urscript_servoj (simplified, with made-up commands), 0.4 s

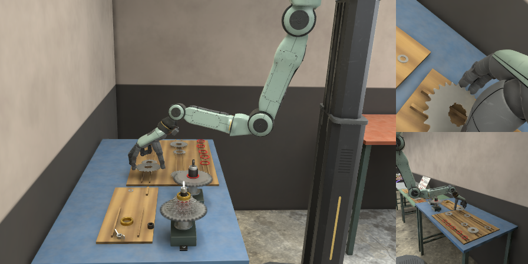R joints 5 9 90 11 -63 -17, 645 6 62, 1 1 -100, 98 18 1, 102, tips 19 -7 149, 31 114 150, 8 115 150, -13 51 71. Torso joints 752. Base. Camera 298 1452 678, 9 -95 -30, -99 -10 2
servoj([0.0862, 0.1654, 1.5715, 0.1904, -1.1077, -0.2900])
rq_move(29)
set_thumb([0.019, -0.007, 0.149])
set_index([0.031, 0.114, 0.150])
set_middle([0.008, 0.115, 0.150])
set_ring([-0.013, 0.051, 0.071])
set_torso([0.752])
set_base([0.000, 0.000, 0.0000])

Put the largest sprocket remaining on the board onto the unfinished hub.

servoj([-0.0123, 0.0926, 1.8815, 0.0709, -1.3285, -0.1014])
rq_move(61)
set_thumb([0.020, -0.002, 0.150])
set_index([0.031, 0.110, 0.151])
set_middle([0.008, 0.114, 0.150])
set_ring([-0.013, 0.050, 0.071])
